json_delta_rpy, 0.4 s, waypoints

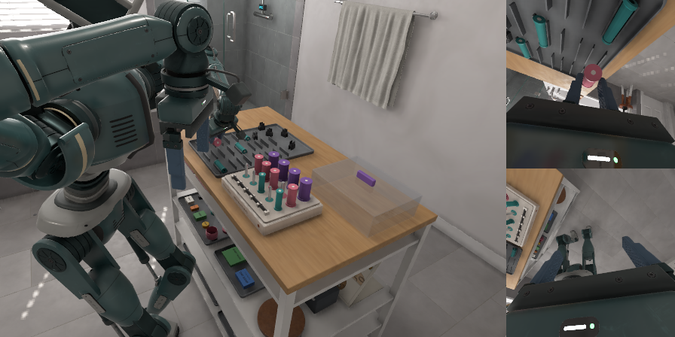R 349 -227 379, 0 0 -100, 0 -100 0, 110. L 216 373 110, -35 44 -83, -65 -75 -13, 28. Base. Camera 518 -667 662, -12 84 -53, 98 18 5

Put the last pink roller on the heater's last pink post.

{"right": {"position": {"x": 0.3, "y": 0.0, "z": 0.1}}, "left": {"position": {"x": 70.3, "y": -63.5, "z": 46.0}, "rotation": {"roll": -7.9, "pitch": -21.6, "yaw": 16.0}, "grip": 0.00}, "base": {"forward": 0.1, "left": 0.0, "turn_left": 0.0}}
